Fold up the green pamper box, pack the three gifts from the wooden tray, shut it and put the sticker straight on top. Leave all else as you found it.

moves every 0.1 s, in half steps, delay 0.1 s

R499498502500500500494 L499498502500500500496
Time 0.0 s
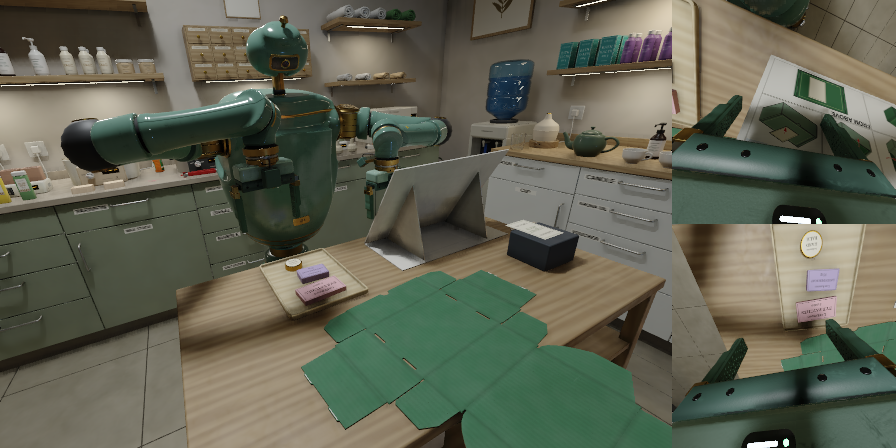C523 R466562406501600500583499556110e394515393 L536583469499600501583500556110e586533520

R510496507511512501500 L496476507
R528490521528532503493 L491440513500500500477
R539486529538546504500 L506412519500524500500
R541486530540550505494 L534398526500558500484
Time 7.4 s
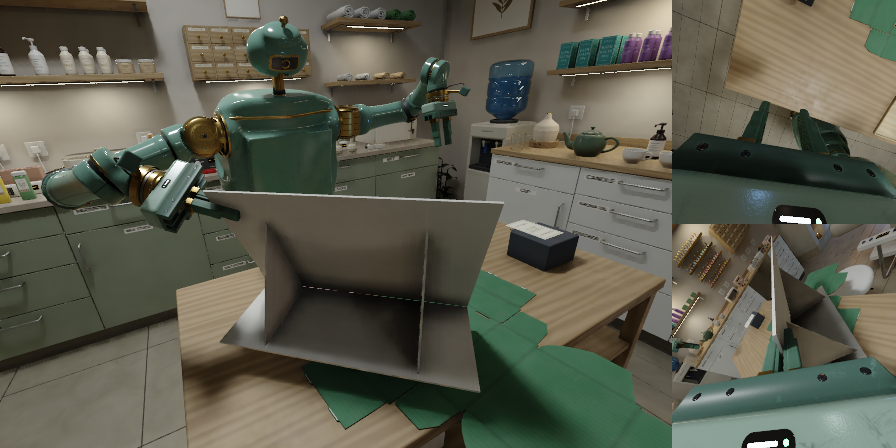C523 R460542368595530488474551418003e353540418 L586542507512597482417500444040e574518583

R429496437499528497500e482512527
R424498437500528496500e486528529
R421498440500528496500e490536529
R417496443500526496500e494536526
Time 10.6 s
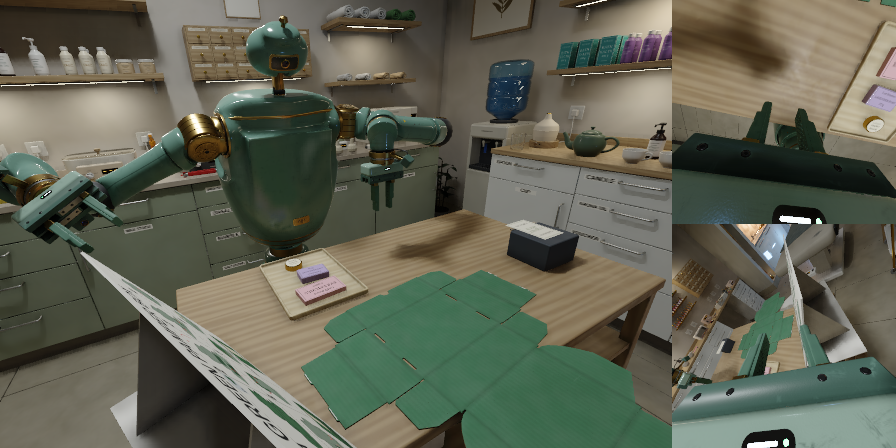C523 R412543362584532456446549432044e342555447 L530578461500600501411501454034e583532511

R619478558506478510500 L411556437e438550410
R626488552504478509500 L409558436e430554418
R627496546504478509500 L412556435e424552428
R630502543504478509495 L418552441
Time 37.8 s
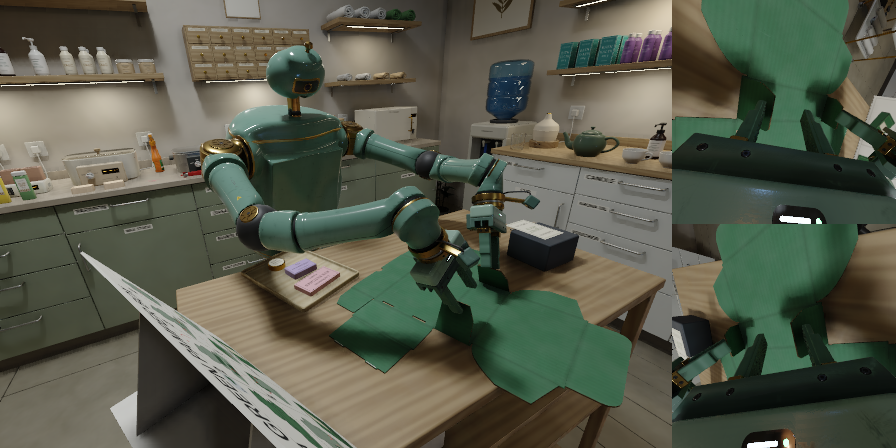C523 R560591376552585509437546438050e462557392 L584589402490584447436454438050e576555501

R397492471486496532500 L532492604532504487500
R394494471488496533506 L531494605532504487506
R394506476489496532500e447476478 L528506603531504488500
R398520479490496527505 L526520599528502489505
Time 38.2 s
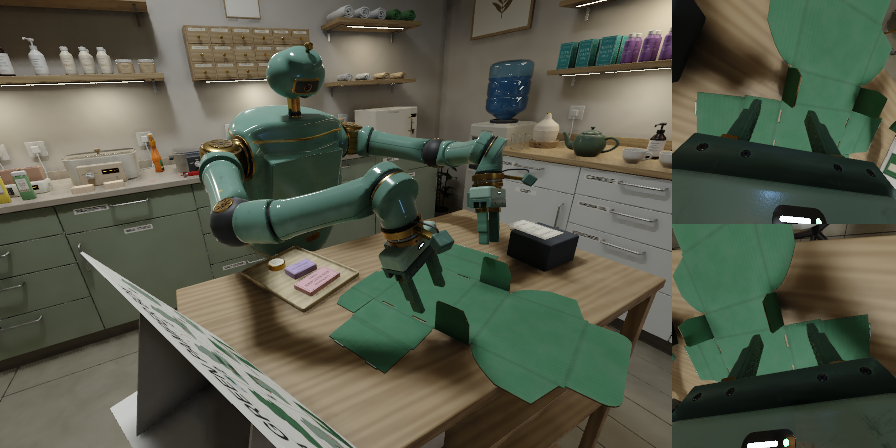C523 R539587370533594501431525432061e452552386 L591586422498594466431475432062e583548511

R406540485491498518500 L518540593520502490500
R414558491493500512504 L512558584512500494503
R428570493496500509500 L509572572508500496500
R444576495498500506500 L507578558506500495500
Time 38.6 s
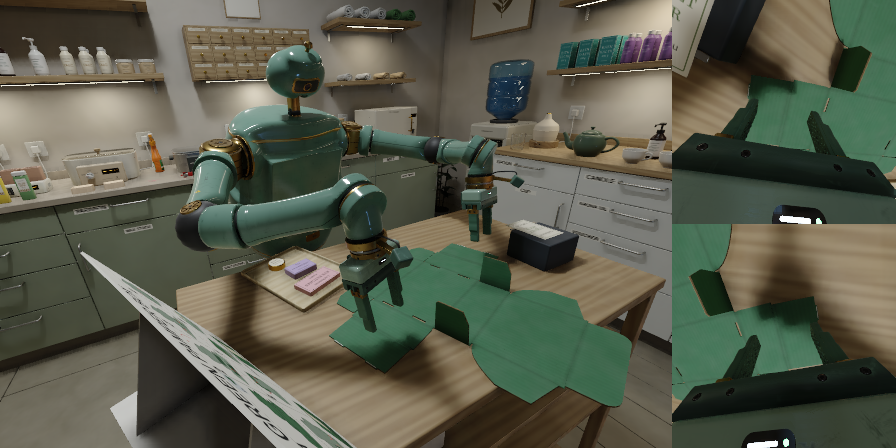C523 R519595366519598494429510430070e437553382 L595594442505598480429490430070e587550524

R467570498498500503500 L504570535
R487554500 L500554513
R497530500 L499530502
R499512502
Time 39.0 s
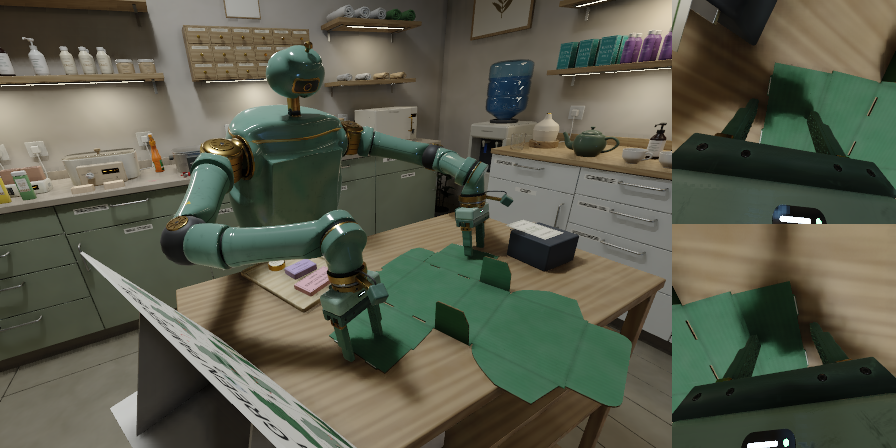C523 R511610365517598492429507430070e430560383 L596609450507598483429493430070e587557531

hold
L499508502
R500510503 L497508500
R508508506503498500500 L491504496
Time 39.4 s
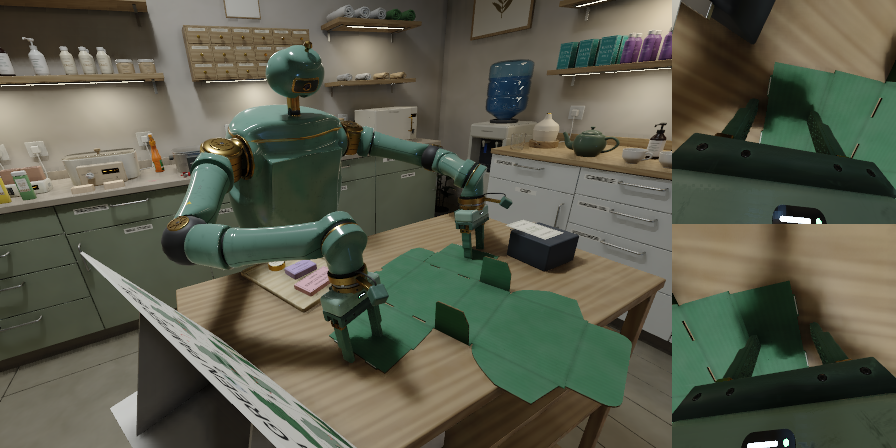C523 R511610365516598491429505430070e431560383 L596609450508598483429494430069e587557531

R514504511 L483500492
R519504514504498498500 L481500488498498503500
R518504513 L487500488
hold
